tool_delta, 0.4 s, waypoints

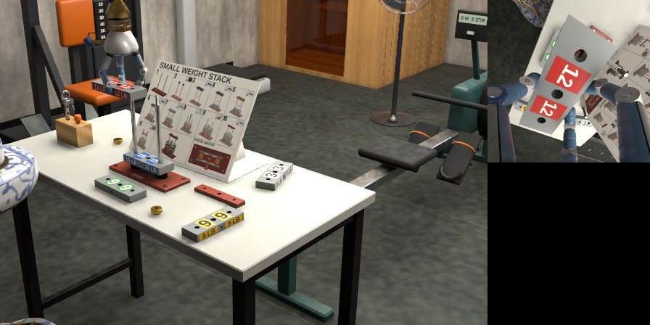R -320 484 1693, 0 100 1, 67 -1 74, 55, tips 0 -49 146, 24 15 145, -24 16 145. Base. Camera 773, 0 39 92, 100 0 0

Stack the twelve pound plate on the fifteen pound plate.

R502528497501499501485t500535490i497478493m504477493
